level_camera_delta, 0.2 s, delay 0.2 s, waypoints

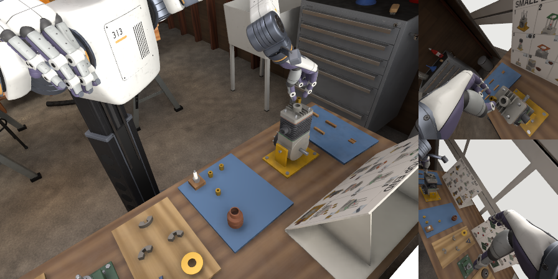R -240 173 362, 0 100 0, 91 0 -41, 96, tips 15 -12 123, 21 106 124, 4 106 125, -13 107 122, -28 104 102. L 212 443 654, 0 100 0, -95 0 -30, 9, tips 15 -30 124, 15 -64 125, 7 -43 72, -10 -40 64, -22 -40 56. Base. Camera 668, -7 67 74, 99 10 0

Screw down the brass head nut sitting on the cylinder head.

R500501501500500500500 L500504500501459501499t500500500i500501500m500500502r500500502l501500503 B500500500
